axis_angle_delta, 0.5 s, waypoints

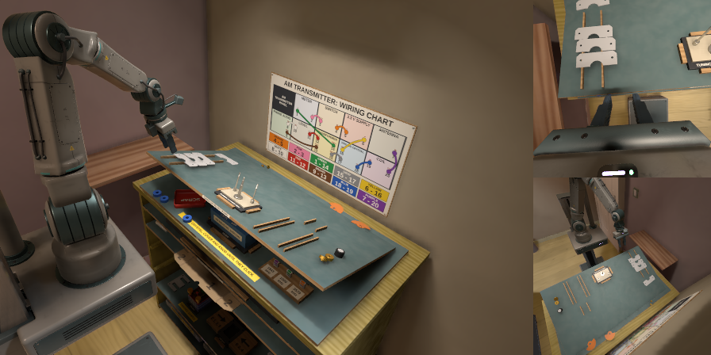R 432 236 1095, 27 2 -96, 3 -100 -1, 35. Base. Camera -74 -739 1700, 59 58 -56, 73 -68 7

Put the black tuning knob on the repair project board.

position: 6.7 -18.0 1.5; rotation: -0.12 0.99 0.03 4.3
base: 0.0 0.0 0.0
